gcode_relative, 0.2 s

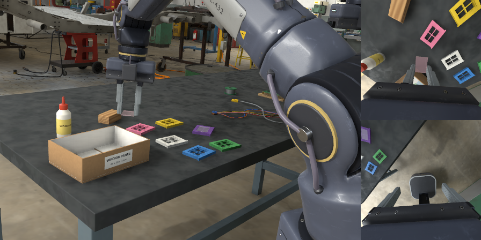R 446 3 238, 0 0 -100, 0 -100 0, 110. L 557 472 80, -6 3 -100, -6 -100 -3, 29. Camera -308 419 328, 95 -8 -29, -6 -100 8

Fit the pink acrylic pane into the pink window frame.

T2 G91 G1 X22.8 Y-7.5 Z-5.3 A0.7 B0.8 C-7.6 S26.8
